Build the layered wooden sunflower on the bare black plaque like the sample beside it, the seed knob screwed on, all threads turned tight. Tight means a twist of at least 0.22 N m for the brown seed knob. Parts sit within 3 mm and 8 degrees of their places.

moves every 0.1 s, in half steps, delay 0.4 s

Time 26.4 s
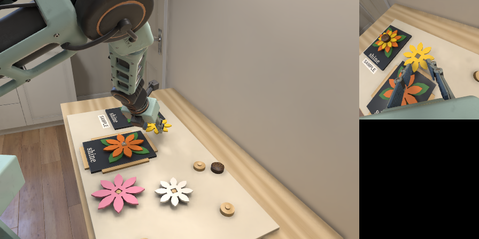C530 R478620439516578560597500474048e477508333

R439522458
R466530475
R487530491
R496520499
R500506500
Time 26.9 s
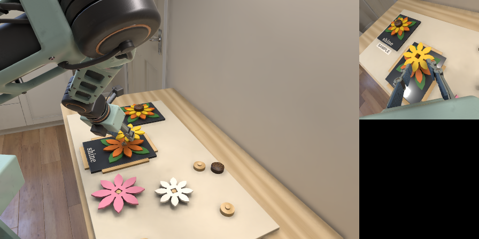C530 R456620422517578560596500473048e480510323

hold
hold
hold
R502504502
R501508504
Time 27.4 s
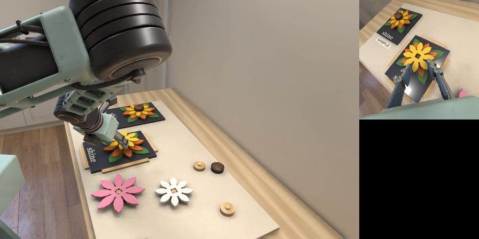C530 R453625420517578560596500473048e484517323

R501510506
R501510506500500498500
R501510504
R500510502
R500510500
R500510500
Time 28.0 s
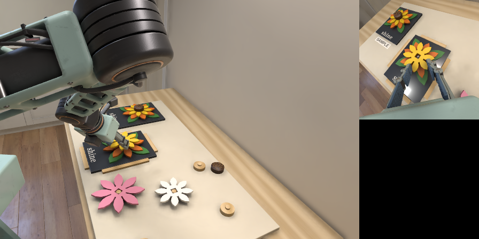C530 R453627421517578560596500473048e484518324

R500510500
R500510500
hold
R500502500
R500500500
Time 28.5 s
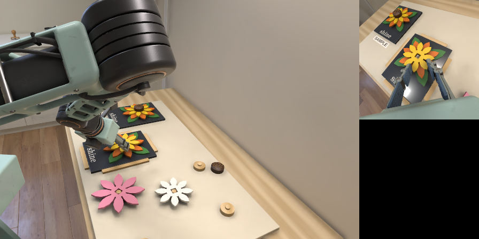C530 R453629422517578561596500473048e485522325

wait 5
R500500500500500500514
hold
hold
hold
hold
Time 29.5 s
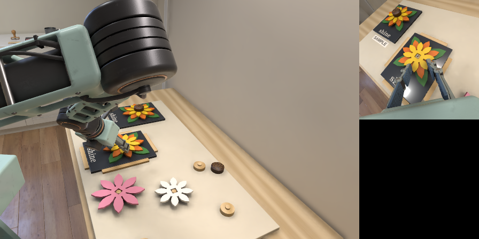C530 R453630422517578560596500473048e486523326

hold
R500484500500502500500
R506468499498504502500
R533460496493512507500
R562460494490522512500
R583476490484532517500e460426496
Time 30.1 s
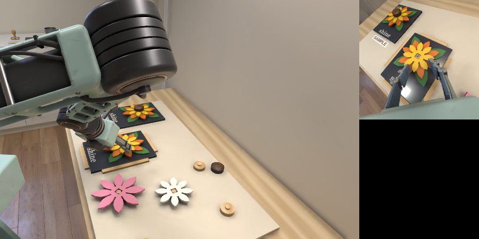C530 R453630422517578560596500473062e486523326

R596492488482538519500e463442513
R602500489480540519500e469458523
R604500487480542519500e484484519
R602500487480544521500e508514510
R603502485479544523500e526540503
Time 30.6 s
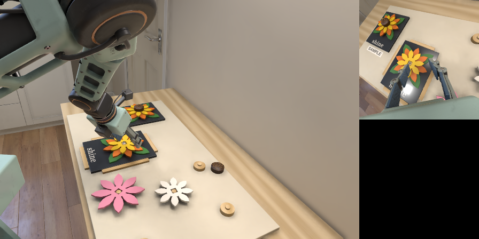C530 R465622420519584551590505458062e478506324

R599504484480542521500e531552508
R599504484480540519497
R598502486480540519497
R600504487482540519497
R600508487485534515500
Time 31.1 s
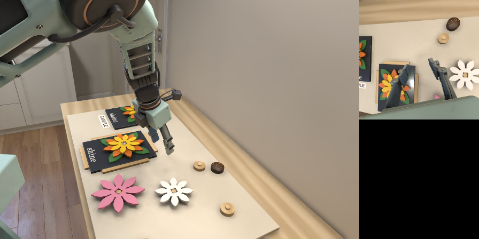C530 R493622417517595527566509425062e477505327

R598512486486528511500
R586516488491520506500
R573518494496510501500
R554514494498504498500
R533510496
